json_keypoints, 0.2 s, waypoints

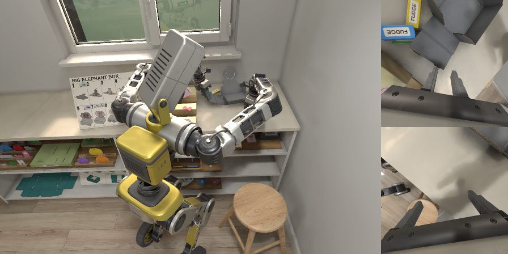R 573 -158 88, 0 14 -99, 100 0 0, 109. L 588 121 79, 16 -30 -94, -37 -90 23, 32. Base. Camera -441 -516 923, 59 45 -67, 57 -82 -5
{"right": {"points": [573.0, -174.2, 206.9, 508.4, -157.6, 88.0, 637.6, -157.6, 88.0]}, "left": {"points": [569.0, 157.4, 191.4, 578.4, 97.8, 84.5, 597.6, 144.2, 72.8]}, "base": [0.0, 0.0, 0.000]}

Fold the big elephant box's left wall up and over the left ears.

{"right": {"points": [573.4, -173.7, 206.3, 508.8, -157.1, 87.5, 638.0, -157.1, 87.5]}, "left": {"points": [592.9, 164.2, 193.9, 573.6, 87.0, 83.7, 649.3, 189.2, 72.8]}, "base": [-0.3, 0.2, 0.001]}
